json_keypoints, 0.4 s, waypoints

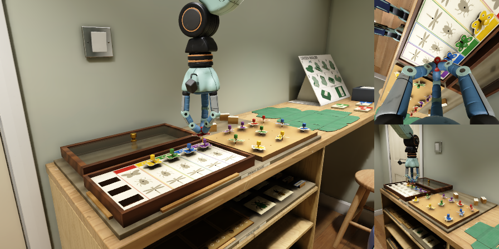R 416 129 112, -1 -1 -100, 100 6 -1, 5, tips 0 -10 146, 10 6 146, -9 5 146. Base. Camera -35 561 291, 74 -62 -27, -65 -76 -3
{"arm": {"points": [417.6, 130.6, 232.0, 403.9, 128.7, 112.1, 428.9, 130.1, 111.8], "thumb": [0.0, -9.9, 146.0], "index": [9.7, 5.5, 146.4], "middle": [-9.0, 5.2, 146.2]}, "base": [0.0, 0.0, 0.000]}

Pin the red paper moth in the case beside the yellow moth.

{"arm": {"points": [451.8, 291.8, 226.7, 440.7, 289.6, 106.8, 460.2, 294.1, 106.6], "thumb": [0.0, 4.3, 137.5], "index": [-9.4, -5.7, 133.4], "middle": [9.7, -4.8, 133.5]}}
